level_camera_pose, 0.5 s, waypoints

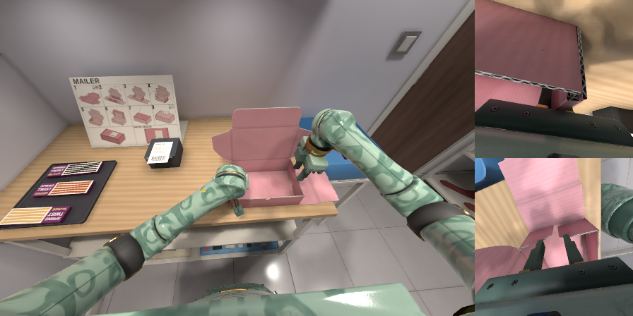R 214 454 334, -10 99 5, 0 5 -100, 38. L -24 518 331, -3 84 54, -100 0 -6, 9. Base. Head -5 49. Camera 544, 0 75 66, 100 0 0
R553613333490599505500505400038 L494629333497584554400500494009 B500500500 E500500

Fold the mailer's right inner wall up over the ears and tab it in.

R563610334490599509464505407021 L493632333496584554400500493008
